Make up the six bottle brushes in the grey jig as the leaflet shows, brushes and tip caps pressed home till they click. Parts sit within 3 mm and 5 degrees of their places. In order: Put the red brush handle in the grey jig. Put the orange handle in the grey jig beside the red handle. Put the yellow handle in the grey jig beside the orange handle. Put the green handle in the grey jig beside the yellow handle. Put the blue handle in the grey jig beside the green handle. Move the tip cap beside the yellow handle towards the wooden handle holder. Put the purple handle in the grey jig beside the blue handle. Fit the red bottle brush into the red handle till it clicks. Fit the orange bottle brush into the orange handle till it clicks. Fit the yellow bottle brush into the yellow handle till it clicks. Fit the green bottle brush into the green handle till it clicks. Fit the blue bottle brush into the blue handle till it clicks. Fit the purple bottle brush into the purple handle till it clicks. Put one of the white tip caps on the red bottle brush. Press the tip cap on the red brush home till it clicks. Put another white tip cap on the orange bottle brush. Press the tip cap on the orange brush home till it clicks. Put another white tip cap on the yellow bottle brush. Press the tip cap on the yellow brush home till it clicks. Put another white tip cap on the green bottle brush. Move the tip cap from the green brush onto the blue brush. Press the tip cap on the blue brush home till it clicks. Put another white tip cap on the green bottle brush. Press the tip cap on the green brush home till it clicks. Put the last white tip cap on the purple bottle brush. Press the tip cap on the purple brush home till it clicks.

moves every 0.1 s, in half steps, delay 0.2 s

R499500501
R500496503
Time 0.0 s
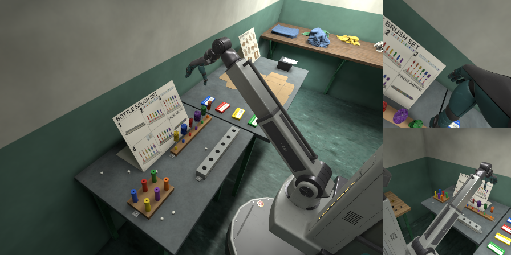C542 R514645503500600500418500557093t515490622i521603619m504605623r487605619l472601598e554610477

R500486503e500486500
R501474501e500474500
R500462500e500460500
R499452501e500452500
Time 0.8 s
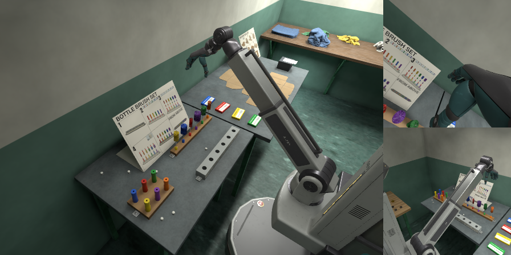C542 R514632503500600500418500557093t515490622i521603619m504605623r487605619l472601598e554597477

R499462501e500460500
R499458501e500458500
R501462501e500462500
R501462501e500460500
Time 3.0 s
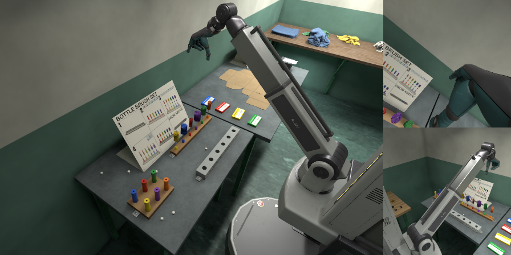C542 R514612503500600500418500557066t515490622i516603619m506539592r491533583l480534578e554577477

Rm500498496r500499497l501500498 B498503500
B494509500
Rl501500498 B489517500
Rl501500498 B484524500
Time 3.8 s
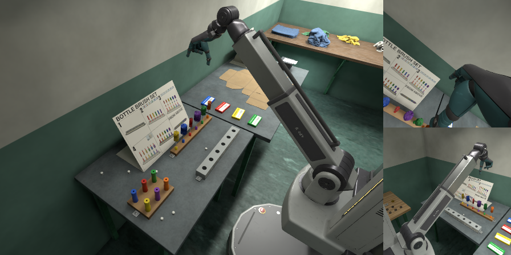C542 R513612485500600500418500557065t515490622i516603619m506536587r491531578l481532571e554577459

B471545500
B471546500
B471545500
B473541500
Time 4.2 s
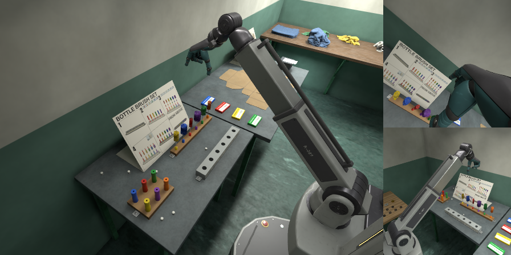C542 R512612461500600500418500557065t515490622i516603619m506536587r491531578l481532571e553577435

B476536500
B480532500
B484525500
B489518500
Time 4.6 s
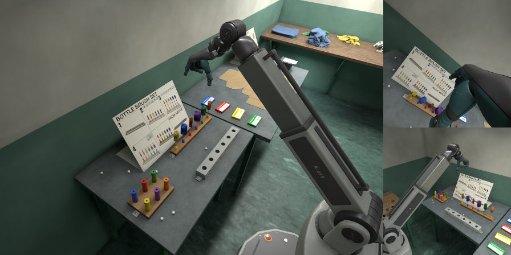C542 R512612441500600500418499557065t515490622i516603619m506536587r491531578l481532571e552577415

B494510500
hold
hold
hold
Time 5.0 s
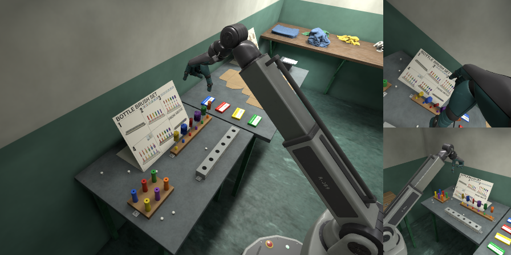C542 R511612435500600500418500557065t515490622i516603619m506536587r491531578l481532571e552577410

hold
hold
hold
R490514493500498500500t500502500i500499500
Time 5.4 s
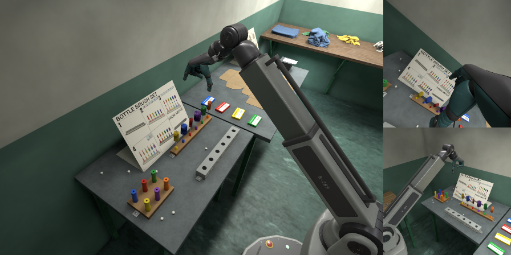C542 R511612435500600500418500557065t515490622i516603619m506536587r491531578l481532571e552577409

R478530480500496500500t500505500i499496501
R466546466500492500500t500509500i499493502
R458560455500488500500t500510500i499491503
R452568449500486500500t500511500i500493502
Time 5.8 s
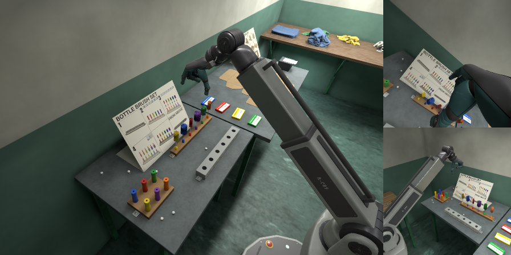C542 R507618431500600500416500554058t515495622i515600620m506536587r491531578l481532571e548582406

R449570449500484500500t500511500i500493502
R449570449499482501500t500511500i500492501
R451572448499480501500t500509500i500490501
R451570448500480500500t500507500i500490501
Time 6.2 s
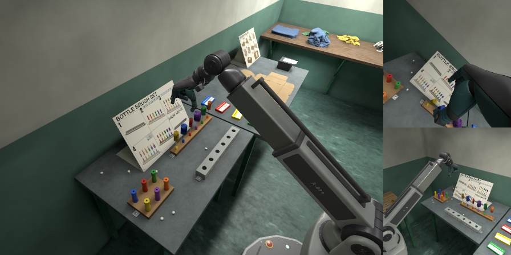C542 R496634419500600500410500544040t515508622i515590622m506536587r491531578l481532571e541596398

R449570446500480500500t500505500i500491501
R451570448499480501500t500504500i500491500
R451570450499480501500t500504500i500495500
R449570449499480501500t500505500i500499500
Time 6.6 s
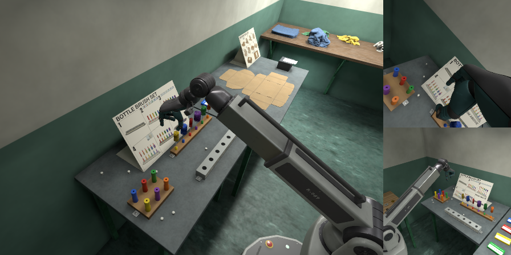C542 R485649407500600500404500529027t515515622i515579623m506536587r491531578l481532571e532610391

R452570449499480501500t500505500i500498500
R451572448500480500500t500500499i500495500m500500499
R452568449500482500500t501513496i502479497m500499497r500499497l501499498
R452568449499484501500t500498500i500498500m500501500r500500499l501500500
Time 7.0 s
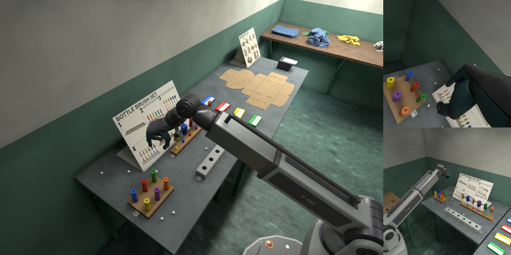C542 R473666395500600501401500514020t515520622i515575623m506536587r491531578l481532571e523624385

R455568452499484501500t500500501m500500501r500500501
R460564461499488501500r500501501
R466556466499490501500
R478542477t500501500
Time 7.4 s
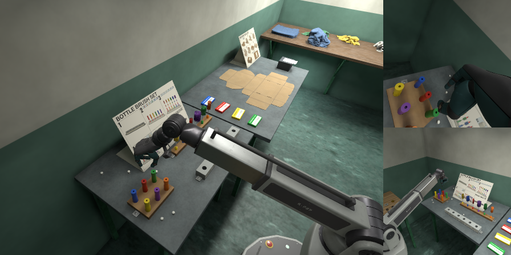C542 R463681384500600500400500502018t515521622i516571623m506536587r491531578l482532570e514636379

R489530488500496500500
R497516497
hold
hold
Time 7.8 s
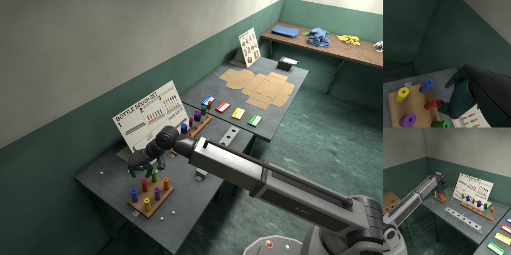C542 R460688380500600500400500499017t515522622i515572623m506536587r491532578l482532570e510642376

R500498503
hold
R500498503
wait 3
R505522509
R508546514
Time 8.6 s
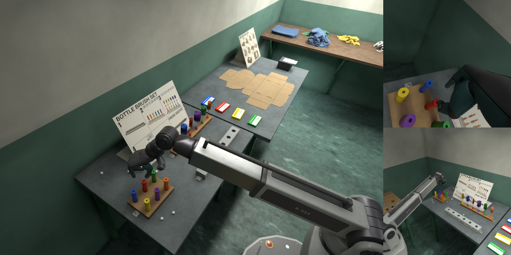C542 R459688380500600500400500499017t515522622i515572623m506536587r491532578l482532570e510642376

R509550516
R508546512
R504538507
R501530504
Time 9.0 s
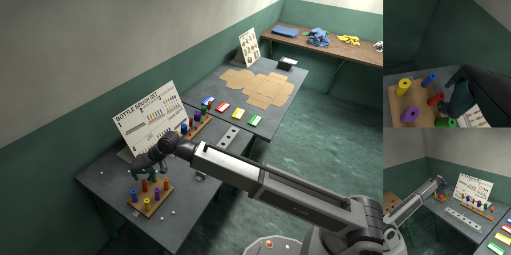C542 R461698383500600500400500499017t515522622i515572623m506536587r491532578l482532570e512651379

R501516501
hold
hold
hold
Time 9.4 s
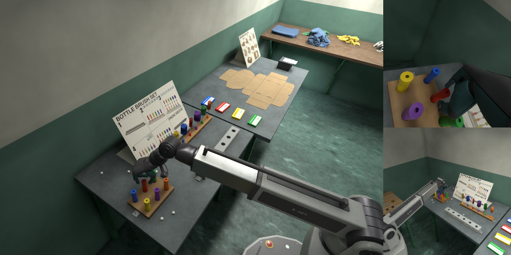C542 R461702383500600500400500499017t515522622i515572623m506536587r491532578l482532570e512655379

Rt500504500i500496500
Rt500505500i500495500
Rt500505500i500494500
Rt500504500i500494499
Rt499504500i500494499
Rt499504500
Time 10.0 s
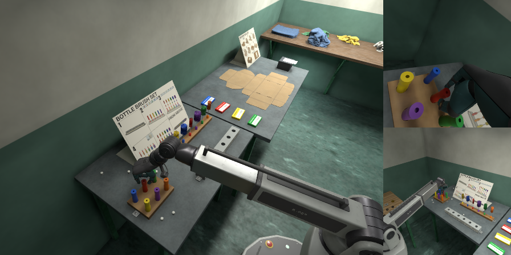C542 R461702383500600500400500499010t515527622i516567623m506536587r491532578l482532570e512655379

Rt500504500i500500501
Rt501504499m500500499r500499499
Rt501509497i501493499m500499496r500499496l501499497
Rm500498496l502499496
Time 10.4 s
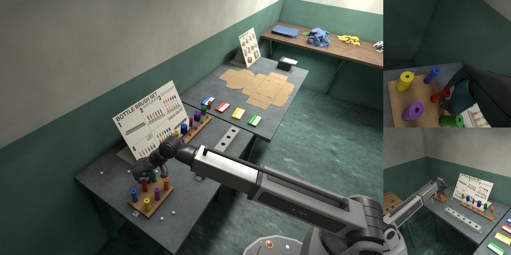C542 R461702383500600500400500499005t515530622i515565623m506536587r491532578l482532570e512655379

R500490503m500498496r500499496
R500472503t501509498i501491498m500498496r500499496l502500496
R504448504m500498496r500499496l501499496
R508424506m501499496r500499496
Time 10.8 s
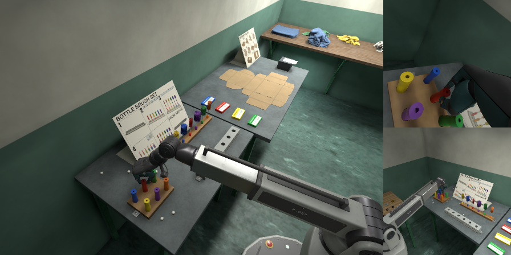C542 R461700383500600500400500499003t515531622i516563622m506534583r492531574l483531566e512652379

R522416512t501510497i501491498m501499496r500499496l501499496
R540418520m500499496r500499496l501500496
R561436530t501512496i502489497m500499496r500499496
R578462536t501514496i502487497m500499496r500499496l501500498
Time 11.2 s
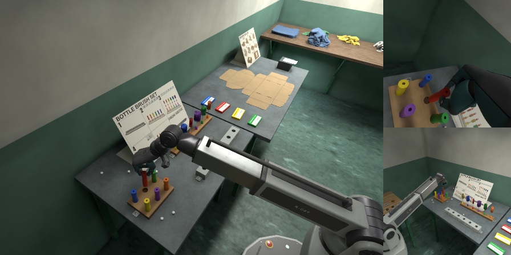C542 R465684385500600500400500499002t515531622i516563622m507533578r492529570l483530561e517638381

R588486541t501515495i502485497m500499496r500500496l500501498
R589504542t502517494i502484496r500500496
R591512544t502517494i503481495m500500497l500501499
R591516544t503518493i503483495m500501498r500500497
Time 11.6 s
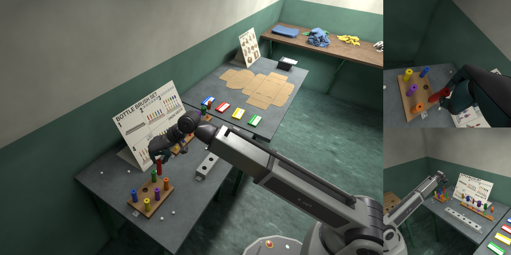C542 R483677392500600500400500499000t515532622i516563622m507531573r492529566l483530558e534634387

R589518542m500501498
R591520541
R589524542
R588526541
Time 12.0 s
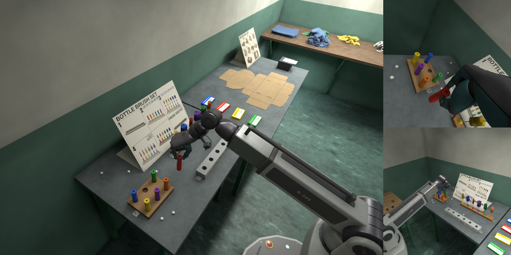C542 R503681402499600500400499499000t515532622i516563622m507532571r492529564l483531557e553638393

R581526536
R570526533
R552524526
R532522517
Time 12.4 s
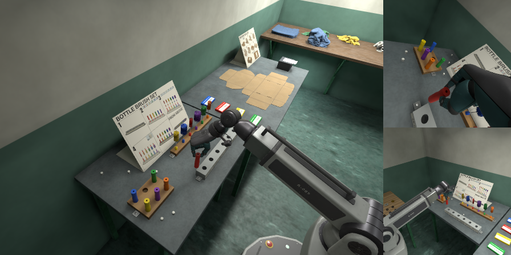C542 R522686410499600500400499499000t515532622i516563622m507532570r492529564l483531557e569643398

R514518509t502515495i501485496m500500499
R504508504t502509497i501491498l501500500
Rt502507498i501493499l501500501
Rm500500501
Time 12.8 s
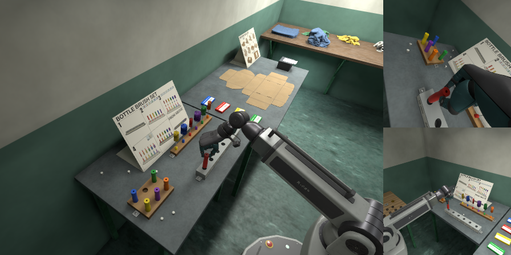C542 R528690413500600500400500499000t515532622i516563622m507532570r492529564l483531557e573646400

Rt501507498r499501499
hold
hold
R500502500
